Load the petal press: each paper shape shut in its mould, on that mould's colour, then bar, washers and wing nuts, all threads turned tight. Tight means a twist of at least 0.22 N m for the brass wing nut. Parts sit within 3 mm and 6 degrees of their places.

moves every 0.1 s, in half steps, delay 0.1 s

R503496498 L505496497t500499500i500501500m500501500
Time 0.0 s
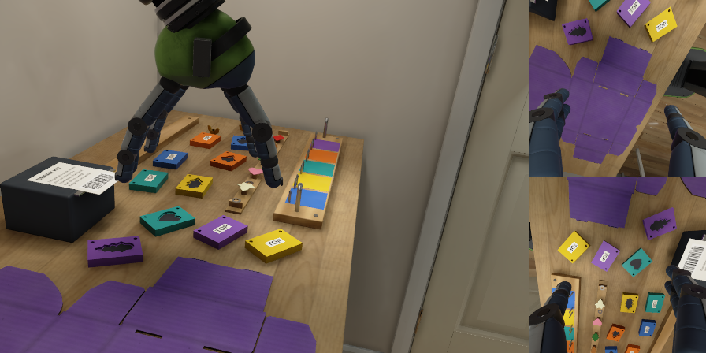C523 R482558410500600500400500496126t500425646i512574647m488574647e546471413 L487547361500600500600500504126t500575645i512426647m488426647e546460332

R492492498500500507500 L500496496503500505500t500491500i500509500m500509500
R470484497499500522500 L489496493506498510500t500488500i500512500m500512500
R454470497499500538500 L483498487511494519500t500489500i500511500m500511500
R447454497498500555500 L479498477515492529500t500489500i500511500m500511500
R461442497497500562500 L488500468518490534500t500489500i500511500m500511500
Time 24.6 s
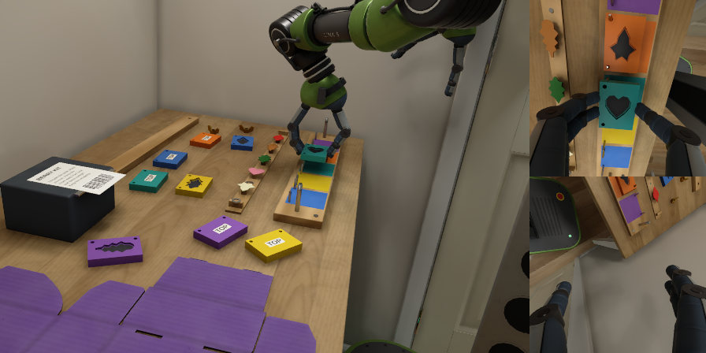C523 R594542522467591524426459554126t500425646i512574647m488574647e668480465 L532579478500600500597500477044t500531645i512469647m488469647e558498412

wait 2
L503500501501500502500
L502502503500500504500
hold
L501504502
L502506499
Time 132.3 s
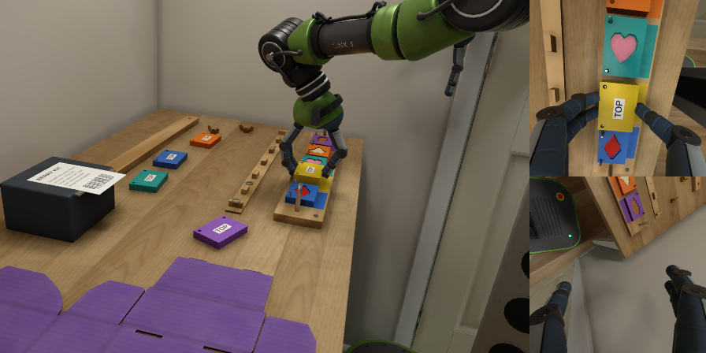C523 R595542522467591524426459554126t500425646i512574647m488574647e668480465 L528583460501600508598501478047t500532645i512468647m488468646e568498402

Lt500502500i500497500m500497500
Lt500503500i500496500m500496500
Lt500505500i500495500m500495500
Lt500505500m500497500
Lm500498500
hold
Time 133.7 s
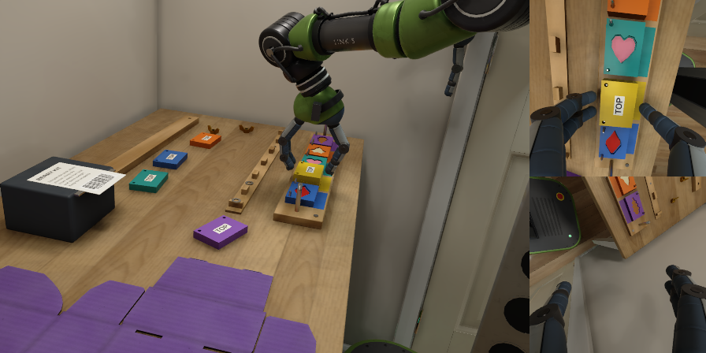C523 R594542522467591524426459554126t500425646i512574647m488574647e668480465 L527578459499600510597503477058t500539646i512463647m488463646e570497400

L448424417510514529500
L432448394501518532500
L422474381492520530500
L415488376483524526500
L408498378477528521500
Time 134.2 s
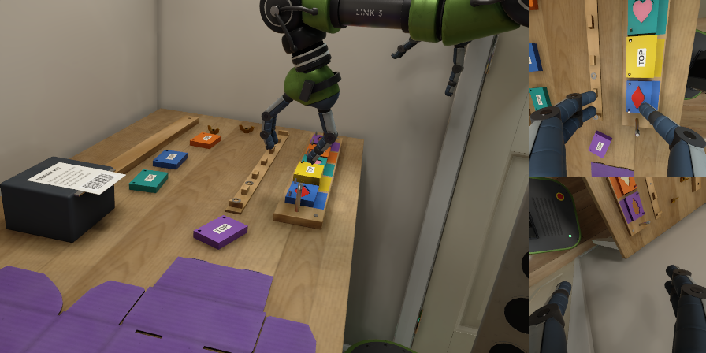C523 R595542522467591524426459554126t500425646i512574647m488574647e668481465 L514567439481597513591522466058t500539646i512463647m488463646e583494397

L403502381473528514500
L402512382470526504500
L407526388470522492500
L421552398473518479500
L439568417480514470500
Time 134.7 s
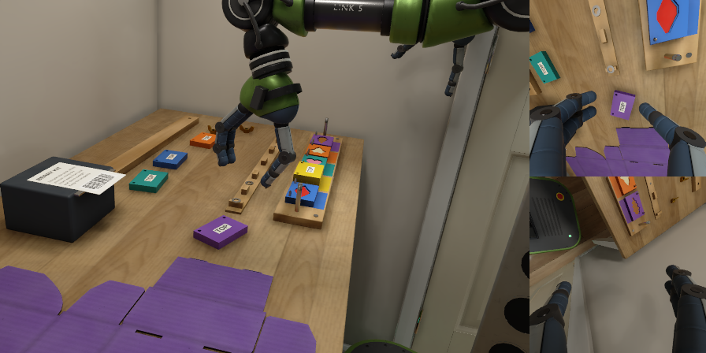C523 R595542522467591524426459554126t500425646i512574647m488574647e668480465 L495571415481598499583516447059t500539646i512463647m488463646e574497407

L461566446487510470500
L478554471493506476500
L493536488496502486500
L500524496
L502514499
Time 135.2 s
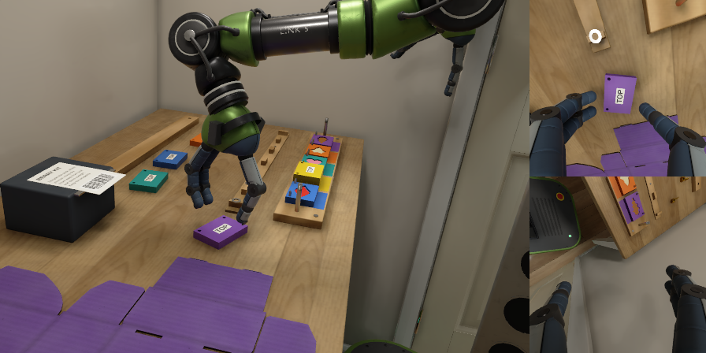C523 R594542522467591524426459554126t500425646i512574647m488574647e668480465 L491582408496600494582500443059t500539646i512463647m488463646e559498410

hold
hold
hold
hold
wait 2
L502512499
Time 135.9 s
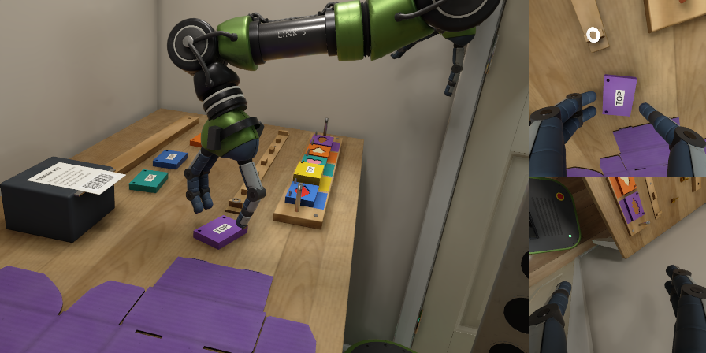C523 R594542522467591524426459554126t500425646i512574647m488574647e668480465 L491583408496600494582500443059t500539646i512463647m488463646e559498410

L502524499
L502530499
L502530499
L502524499
L502520499
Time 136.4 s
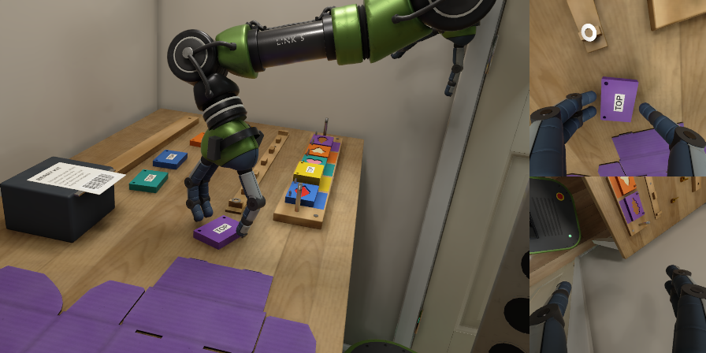C523 R594542522467591524426459554126t500425646i512574647m488574647e668480465 L491587408496600494582500443059t500539646i512463647m488463646e557498410

hold
hold
hold
L500500500t500496500i500504500m500504500
Lt500495500i500505500m500505500
Lt500495500i500505500
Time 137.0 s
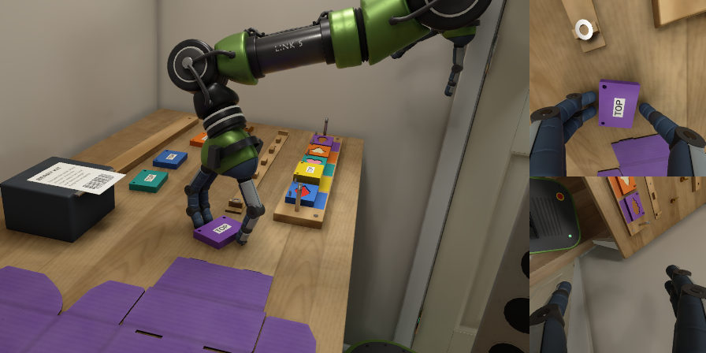C523 R594542522467591524426459554126t500425646i512574647m488574647e668480465 L491589408496600494582500443056t500537646i512464647m488464646e556498411

Lt500495500i500505500m500505500
Lt500494500i500505500m500505500
Lt500498500i500505500m500505500
Lt500500499i500501500m500499500
Lt500493498i500505499m500504499
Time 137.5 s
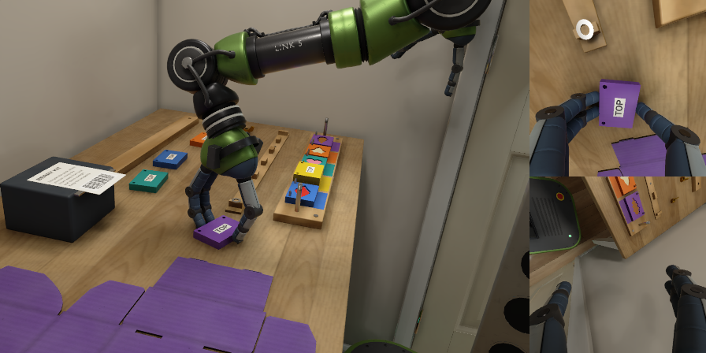C523 R594542522467591524426459554126t500425646i512574647m488574647e668480465 L491589408496600494582500443048t500533646i512468647m488469647e556498411

Lt500486496i500509498m500509498
Lt500481495i500513497m500514497
Lt500483496
Li500514497m500514497
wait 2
L502488499
L503470505499500503500
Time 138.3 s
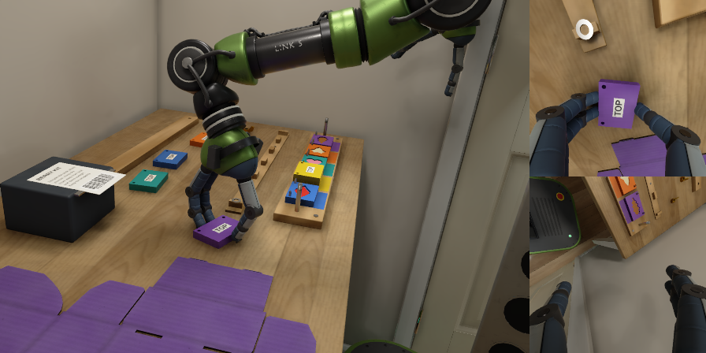C523 R594542522467591524426459554126t500425646i512574647m488574647e668481465 L491589408496600494582500443044t500530645i512469647m488468646e556498411

L515436529500498516500
L530414559504494530500
L555418593511492533500
L573440619518492526500
L581468636522490513500
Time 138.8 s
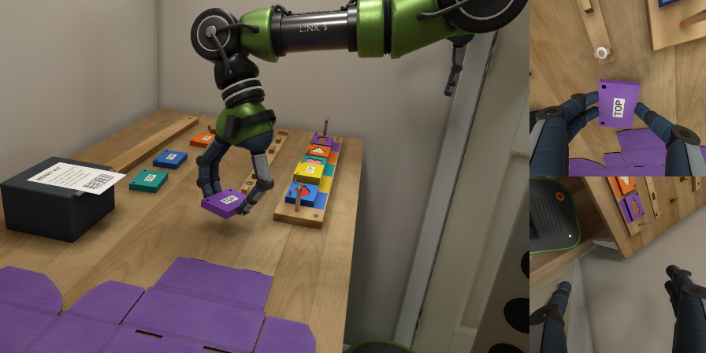C523 R594542522467591524426459554126t500425646i512574647m488574647e668481465 L495577418482598496583513445044t500530645i512469647m488469646e573497406

L580486646523488503500
L572498653520486495500
L567502656518484491500
L565502659513482487500
L566502661507480484500
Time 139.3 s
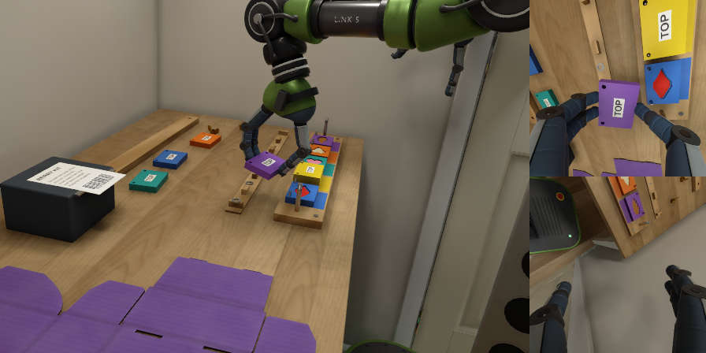C523 R594542522467591524426459554126t500425646i512574647m488574647e668480465 L510574448480598507587521456044t500530645i512469647m488469646e571497400

L567500660502482480500
L572500660497482479500
L572500660491484477500
L572498660488484479500
L568498662487486482500
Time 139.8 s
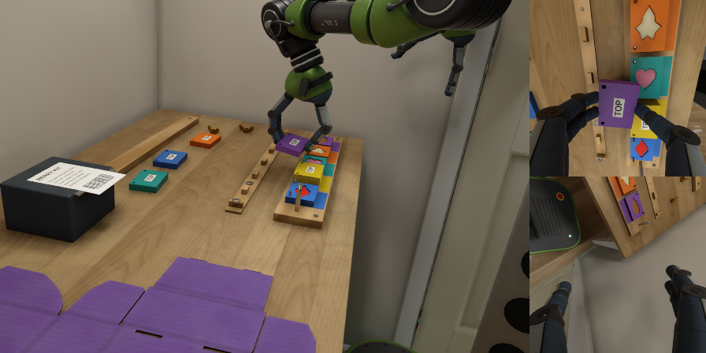C523 R595542522467591524426459554126t500425646i512574647m488574647e668480465 L524575480491600503594510467044t500530645i512469647m488469646e556498416

L567498660488488488500
L564500655492488491500
L563504642494488494500
L555512604495488496500
L544518567496490498500
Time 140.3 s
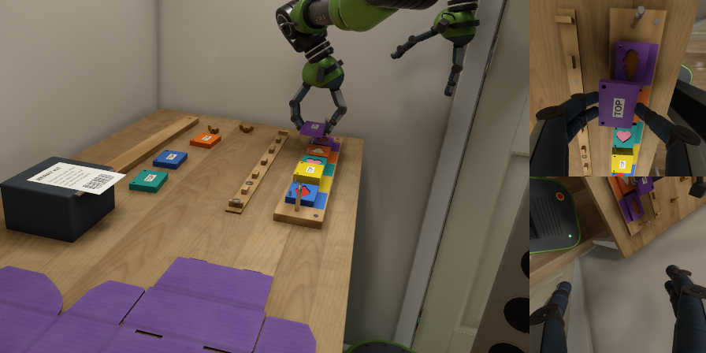C523 R594542523467591524426459554126t500425646i512574647m488574647e668480465 L536575511498600495597501475044t500530645i512469647m488469646e548492443

L527520530497494499500
L514516512
L505512501
L502508499
hold
